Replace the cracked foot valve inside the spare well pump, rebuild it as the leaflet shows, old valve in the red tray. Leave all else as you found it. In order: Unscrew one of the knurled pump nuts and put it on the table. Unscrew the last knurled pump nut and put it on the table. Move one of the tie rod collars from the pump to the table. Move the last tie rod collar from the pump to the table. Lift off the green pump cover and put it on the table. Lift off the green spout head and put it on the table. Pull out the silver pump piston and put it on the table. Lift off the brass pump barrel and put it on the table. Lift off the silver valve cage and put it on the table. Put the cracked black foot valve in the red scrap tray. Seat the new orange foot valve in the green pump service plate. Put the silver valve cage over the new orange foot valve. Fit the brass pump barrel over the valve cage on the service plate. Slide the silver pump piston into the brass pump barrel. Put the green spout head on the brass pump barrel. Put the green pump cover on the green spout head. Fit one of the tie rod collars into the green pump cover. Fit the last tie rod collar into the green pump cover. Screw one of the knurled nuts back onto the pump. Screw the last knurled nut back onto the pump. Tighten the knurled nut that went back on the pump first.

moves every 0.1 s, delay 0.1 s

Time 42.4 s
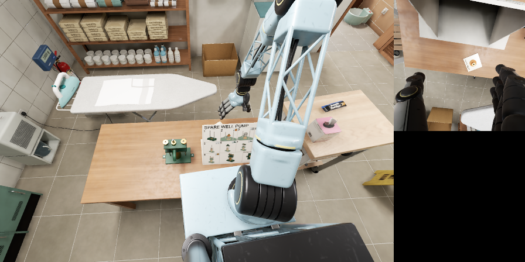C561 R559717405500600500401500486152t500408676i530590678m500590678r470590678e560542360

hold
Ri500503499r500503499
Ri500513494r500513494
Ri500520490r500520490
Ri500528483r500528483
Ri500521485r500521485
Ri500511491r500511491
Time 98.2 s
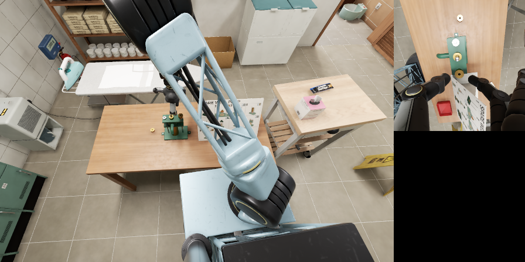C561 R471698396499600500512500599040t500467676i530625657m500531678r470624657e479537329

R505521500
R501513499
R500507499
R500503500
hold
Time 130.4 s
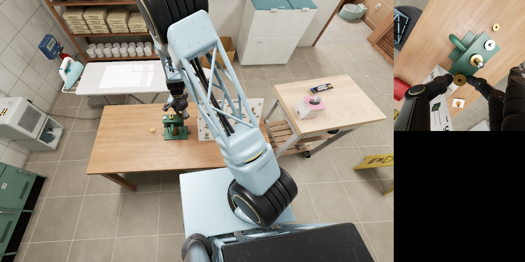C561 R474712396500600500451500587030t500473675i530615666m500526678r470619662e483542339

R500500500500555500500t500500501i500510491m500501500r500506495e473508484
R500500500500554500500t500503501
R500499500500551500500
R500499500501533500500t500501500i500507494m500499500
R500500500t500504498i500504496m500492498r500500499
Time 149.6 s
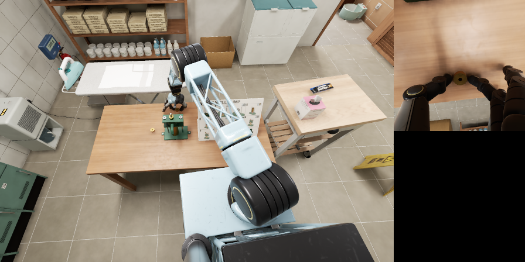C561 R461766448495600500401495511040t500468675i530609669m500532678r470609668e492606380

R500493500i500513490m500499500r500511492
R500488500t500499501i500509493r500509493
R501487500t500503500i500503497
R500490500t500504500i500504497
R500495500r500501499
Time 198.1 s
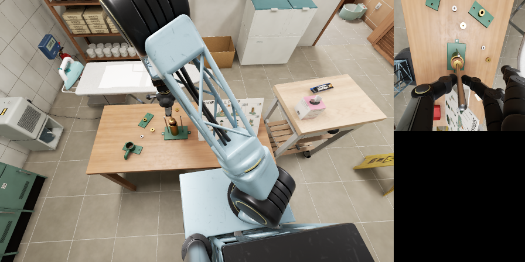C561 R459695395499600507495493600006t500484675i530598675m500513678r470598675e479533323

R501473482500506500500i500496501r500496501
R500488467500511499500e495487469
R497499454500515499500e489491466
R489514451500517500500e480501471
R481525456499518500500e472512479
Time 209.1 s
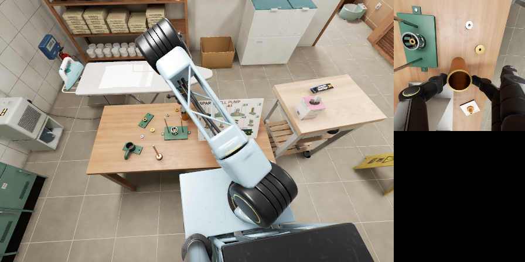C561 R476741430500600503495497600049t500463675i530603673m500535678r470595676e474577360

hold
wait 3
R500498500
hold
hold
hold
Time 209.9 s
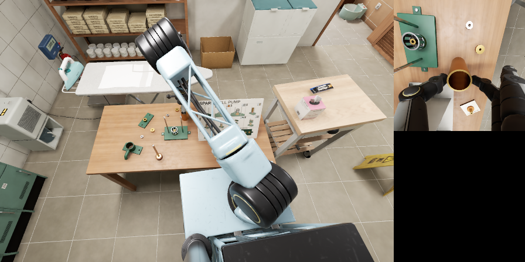C561 R476740430500600503495497600049t500463675i530603673m500535678r470595676e474577360

R500498500
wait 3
R500501500500499500500t500521494i500504498m500468489
R500502500t500506499i500501499m500490498
Rt500499500i500499500m500500501
Ri500499501m500501500
Ri500496502
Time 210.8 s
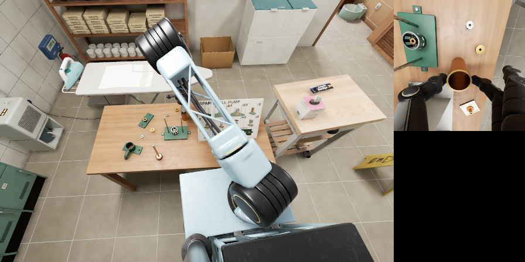C561 R476741430500600503494497600053t500460676i530603673m500537678r470595676e474577360

Rt500500499m500501500
Rt500497500i500501499m500503500r500504498
Rt500493500i500510494m500508500r500513493
Rt500492501i500516490m500506500r500519489
Rt500495501i500515489r500519488
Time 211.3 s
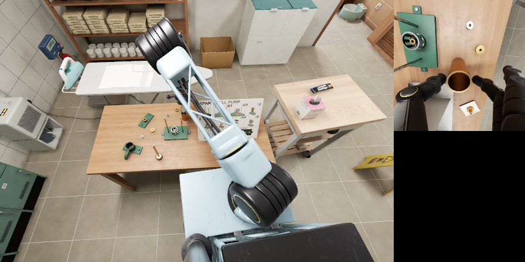C561 R476741430500600503494497600065t500455676i530609669m500543678r470606670e474578360

R500497500t500502500i500515488m500497500r500518486
R500484500m500495499r500512491
R500467500t500513498i500506495m500482497r500502498
R500453500t500502500i500506495m500498500r500502498
R498448500t500504500i500504496m500496500
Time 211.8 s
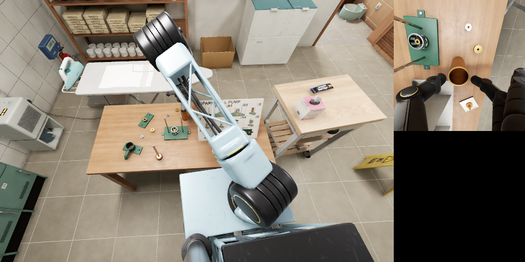C561 R476730430500600503494497600048t500461675i530620661m500532677r470619662e475569356

R492451500t500498501i500505496m500507502r500503497e497472477
R486459501m500504501r500506495e491480477
R480472501501498496500e480494477
R475485502502497491500i500501499r500505496e469507476
R466498501503497486500r500503497e461519476
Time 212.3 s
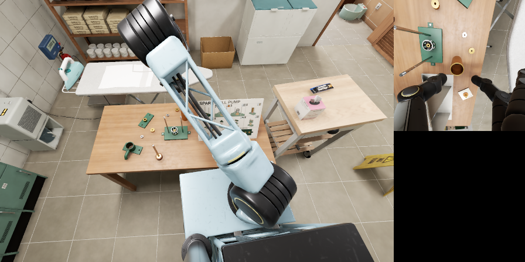C561 R468711430505600504492496600056t500459676i530625657m500538678r470624658e468561344

R457506501505496484500
R452514499506495483500r500501499
R450520496506495482500
R454524488506495482500
R461526481506495482500
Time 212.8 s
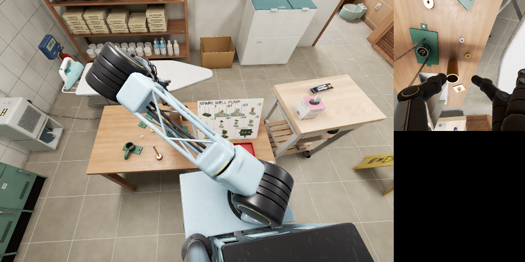C561 R447718429533594514482492598056t500459676i530625657m500538678r470625657e444583329

R471525471506495482500
R478525463506495482500
R486524455506495482500e467548443
R493523450506495482500
R498523449506495483500
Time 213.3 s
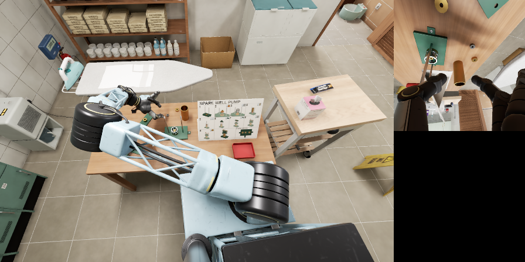C561 R437730410558577526471489595056t500459676i530625657m500538678r470625657e426607303

R502523453505496484500
R512523465504497488500
R522522478502498493500
R534523491
R541524498500500499500e499515499
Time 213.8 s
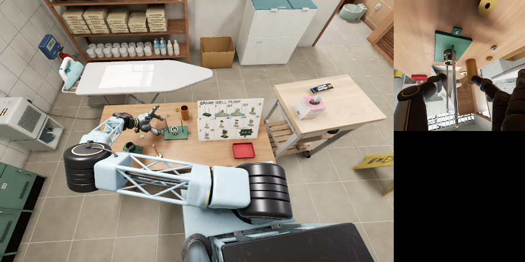C561 R445742394569564534464489593056t500459676i530625657m500538678r470625657e421622286

R537520502
R525514501
R514507501
R508504500
hold
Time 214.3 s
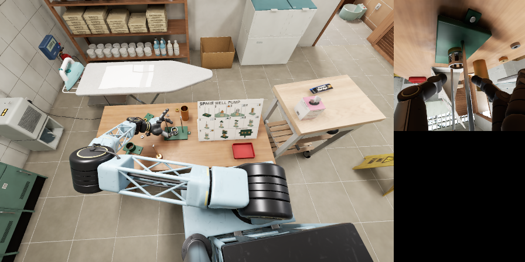C561 R457749395569564534465489593056t500459676i530625657m500538678r470625657e421626287

R501501500
hold
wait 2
R502509499
R503517499
R503520500
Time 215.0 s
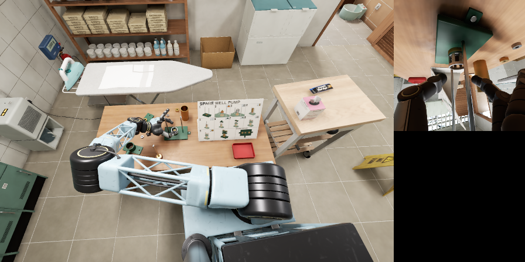C561 R458752394569564534465489593056t500459676i530625657m500538678r470625657e421629287

R500516501t500502500m500498500
R501511500t500506500m500494500
R500505500t500509500m500491500
R500501500t500507500m500495500
Rt500506500m500495500
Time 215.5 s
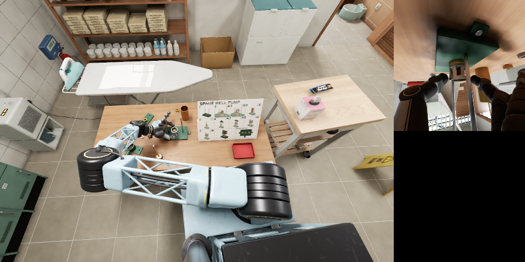C561 R458758394569564534465489593044t500465676i530625657m500532678r470625657e421633288

Rt500502499m500495499
Rt500506498i500496504m500488497r500495504
Rt500510497i500493506m500482495r500493506
Rt500512496i500493506m500481494r500493506
Rt500513496i500492506r500492506
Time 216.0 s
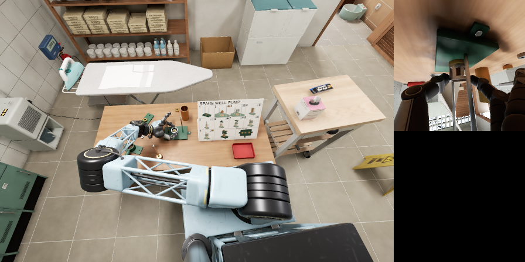C561 R458758394569564534465489593041t500466676i530619662m500530678r470619662e421633288

Rt500513497i500492506r500492506
Ri500492506r500492506
Ri500492505r500492505
Ri500492505r500492505
R500497500i500494504r500493504
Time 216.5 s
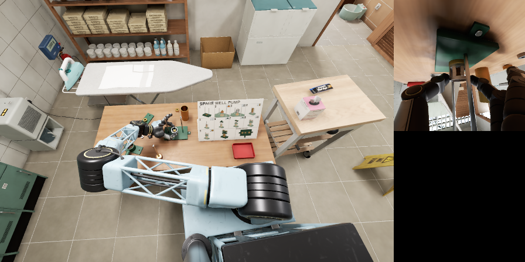C561 R458758394569564534465489593040t500467676i530607671m500530678r470607671e421633288

R500483500i500493504r500492504
R500466500
R500451500i500498501r500495503
R501445499i500498501r500495502e500458491
R501443499e501459488
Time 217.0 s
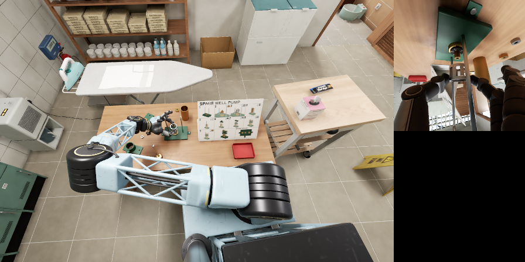C561 R458740394569564534464489593040t500467676i530601674m500530678r470598675e421618285

R501443499e503459489
R500442500e505457491
R501443500e506461490
R501443500e507462489
R501444498e508463488
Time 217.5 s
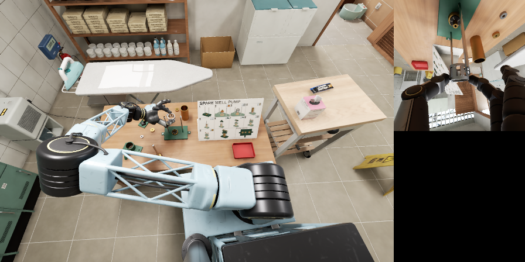C561 R458710394569564534464489593040t500467676i530599675m500530678r470595676e424595279

R501451491e508467482
R502461480500498499500
R503480463500495499500
R506499452500493499500
R511519453500492499500
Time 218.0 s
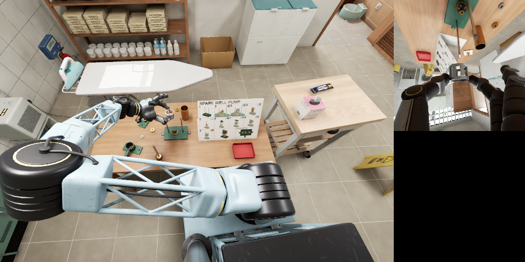C561 R459695381566564538459489590040t500467676i530599675m500530678r470595676e427580263

R516533460500492499500
R520542467500492499500
R521545471500492500500
R521546472499493500500
R520546472499493500500
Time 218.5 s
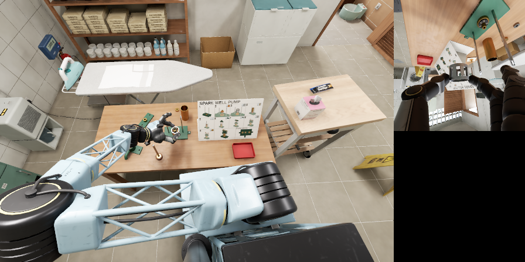C561 R469715364561563548446490583040t500467676i530599675m500530678r470595676e426590248

R518547474499492501500
R518548475500492501500
R516550479500493500500
R513552483500495500500
R509553488499497501500
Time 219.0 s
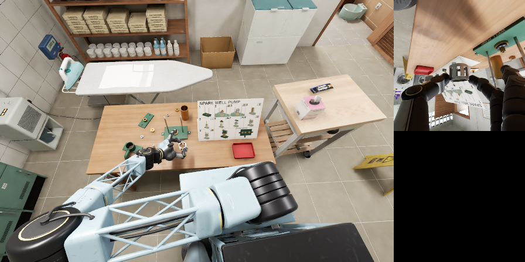C561 R477741352555563555436490576040t500467676i530599675m500530678r470595676e424611238

R506553492
R503544496
R501532498
R500519499
R500512500
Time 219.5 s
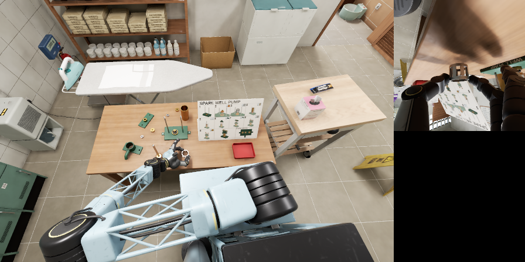C561 R479761350554564555435490575040t500467676i530599675m500530678r470595676e423629238

R500507500
R500504500
hold
hold
hold
hold
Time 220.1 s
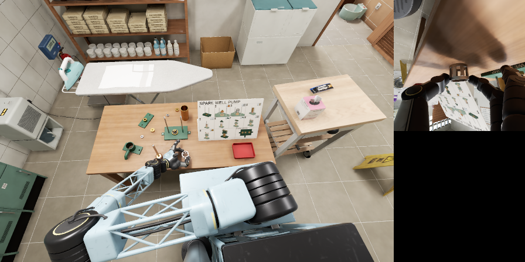C561 R479763350554564555435490575040t500467676i530599675m500530678r470595676e423630239

hold
R500499500500499500500t500506499m500491498
R500499500500498500500t500501500m500499500
Rt500499500m500501500
hold
Rt500499500m500500499
Rt500499500m500501500
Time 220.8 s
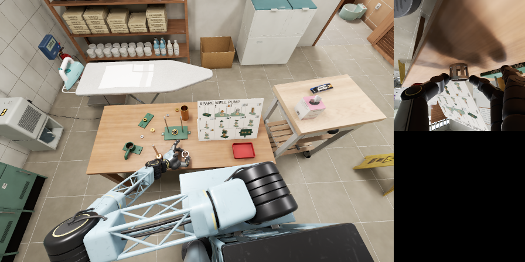C561 R479763350553564556434490574044t500465676i530599675m500532678r470595676e423630238

Rt500495500i500502499m500505500r500502499
Rt500493500i500513492m500508500r500515492
Rt500495500i500515490m500506500r500517491
Ri500515490m500503500r500516490
R501497500t500503500i500516488m500498500r500518487
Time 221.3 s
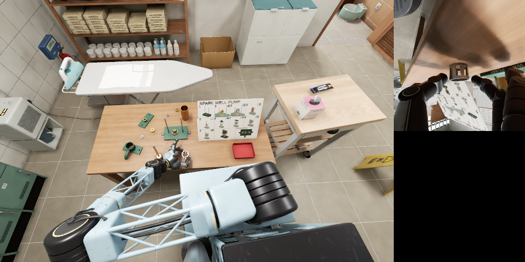C561 R479763350553564556434490574056t500460676i530611667m500539678r470609669e423630238

R501483500t500507500m500494500
R500467500t500510500m500490500
R500453499t500507500m500489500
R501446500t500506500m500495500r500501499
R501443500t500505500m500495500
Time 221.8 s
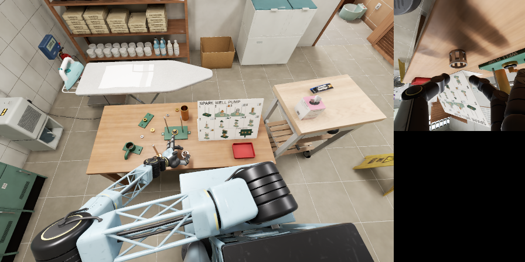C561 R479748350552565556434490574038t500468676i530624658m500529678r470624657e424614236

R501443500t500504499i500500499m500496499r500499500
R501443500t500502500i500501499m500499500r500500499e512445497
R501443500t500503499i500501499m500497499r500501500e515440503
R502445501t500501500i500504496m500500501e518440505
R501447501i500503497r500501500e520442505
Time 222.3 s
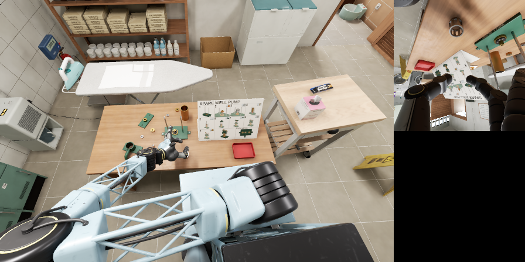C561 R479719350552565556434490574030t500472676i530622659m500525678r470624657e431583236

R500448501i500503497e523445504
R498450501i500504496e525447506
R492458504501501499500i500504496e522457507
R482468508501503499500m500500499e514472510
R471488513501505499500
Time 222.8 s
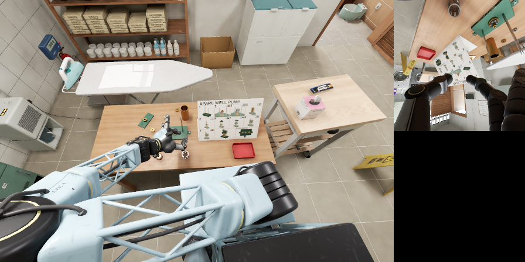C561 R476695351552565555434489575030t500472676i530622659m500526679r470625657e442559240

R462511518501507499500
R460528520500508499500
R461537521500508499500
R465539522500507500500
R468541524500506501500
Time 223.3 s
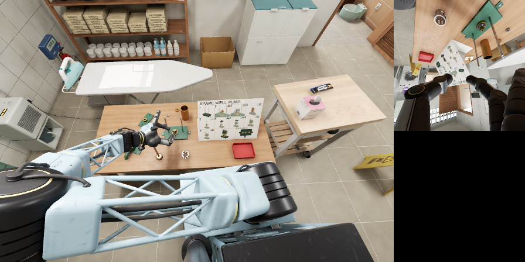C561 R458704360560563548444490582030t500472676i530622659m500526678r470625657e431573255

R471541527500506501500
R474541531500506501500
R478540534500506501500
R481539536500506501500
R483539537500506501500
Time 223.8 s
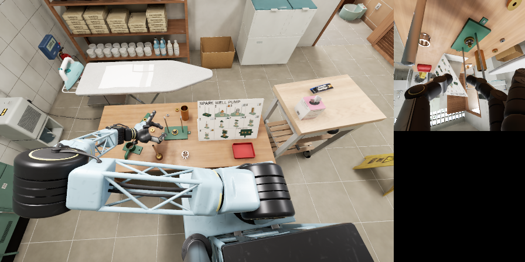C561 R445725375566563541455490589030t500472676i530622659m500526678r470625657e423596276

R484540538500506501500
R491538537500506501500
R503535532500505501500
R521530522
R538525512
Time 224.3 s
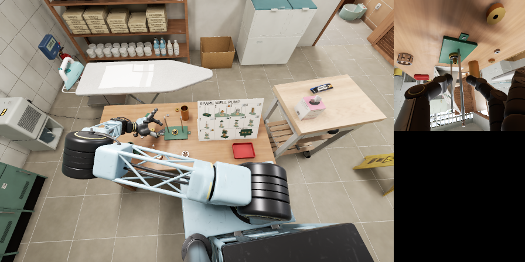C561 R441745392570563533465490593030t500473676i530622659m500526678r470625657e423617297

R542518505
R533511502500500501500
R520506501
R511504500
R505502500
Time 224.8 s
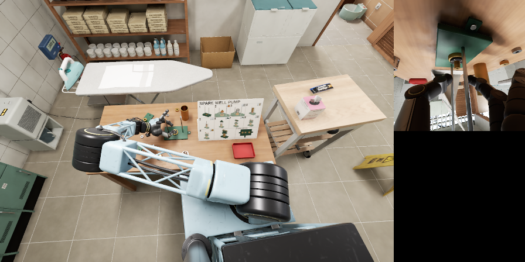C561 R457752394569564533465490593030t500473676i530622659m500526678r470625657e423619299

R503500500
hold
hold
hold
hold
R500508500
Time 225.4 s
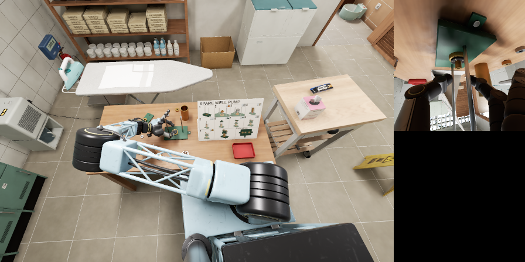C561 R458753394569564533465490593030t500473676i530622659m500526678r470625657e423618299

R500515499
R501518499
R501514500t500501500i500503497m500499500
R500509500t500505500m500496500
R500505500
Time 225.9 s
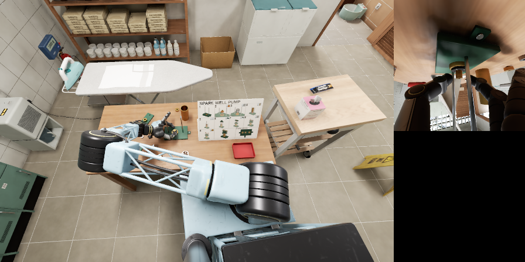C561 R458759394570564533465490593028t500474676i530621660m500525678r470625657e423625300

Rt500505500i500503497m500496500
Rt500505500m500496500
Rt500505500m500496500
Rt500505500m500496500
Rt500505500m500496500
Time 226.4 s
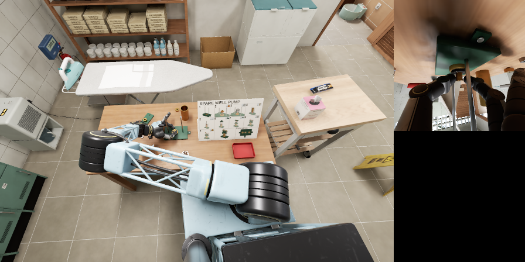C561 R458760394569564533465490593014t500481676i530620661m500519678r470625657e423625300

Rt500505500m500496500
Rt500501500m500499500
Rt500503499i500503498m500495498r500498501
Rt500506497i500499501m500490496r500494505
Rt500507497i500494505m500489496r500493506
Rt500508497i500492506m500488496r500492506
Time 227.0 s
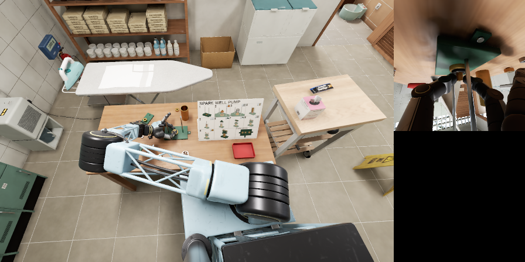C561 R458760394569564533465490593011t500483676i530621660m500517678r470621660e423625300

Ri500491507r500492506
R500492500i500493505r500492506
R501478500i500493505r500492505
R501463500i500496503r500492505
R500454500i500497502r500492505e500463489
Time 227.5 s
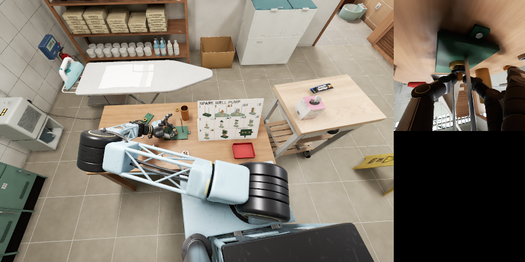C561 R458754394569564533465490593010t500483676i530609670m500517678r470608669e423618299

R500450500i500499500r500492505
R500449499
R501448500i500498501r500496502
R501449500i500495503
R501450500
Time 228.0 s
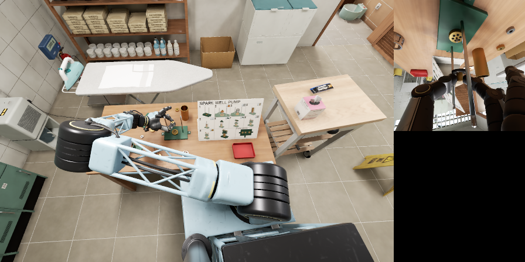C561 R458728394569564533464490593010t500483676i530606671m500517678r470599675e425596293

R500451500i500496502r500498501
R500457500
R500467500i500498501
R501480500i500497501
hold
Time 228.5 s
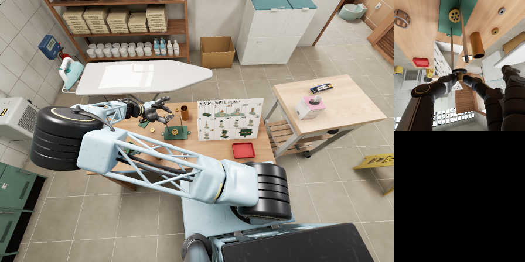C561 R458707394569564533465490593010t500483676i530601674m500517678r470597676e429581290

R500498500
Ri500496501r500499500
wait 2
Rr500498500
R501501500
hold
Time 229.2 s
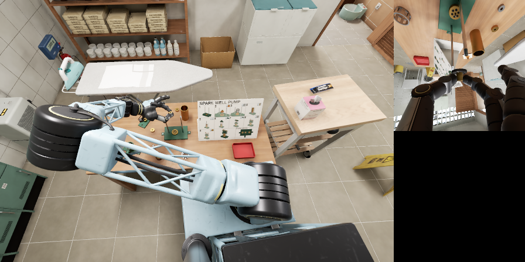C561 R458706394569564533465490593010t500483676i530594676m500517678r470595676e429581290

hold
R500500500
hold
R500500498501501500500
R501500490502506501500
R503500480503512502500
R507501474503516502500
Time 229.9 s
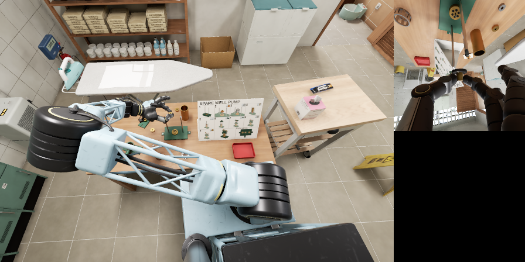C561 R458706392571564531470488595010t500483676i530594676m500517678r470594676e429581289

R510502473504519502500
R514504476504520502500
R518505478504520502500
R523506482504520502500
R526507485504520502500e501503511
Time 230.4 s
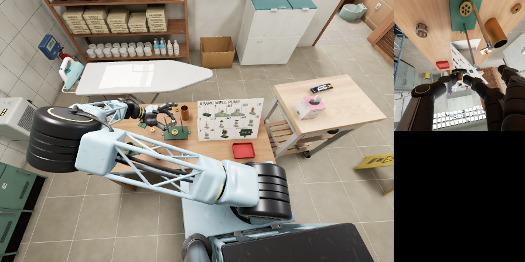C561 R465708378575565511503480598010t500483676i530594676m500517678r470594676e429582290

R530508489504520502500
R533509492504520502500
R535509494504520503500
R536509495504520503500
R536509495505520502500
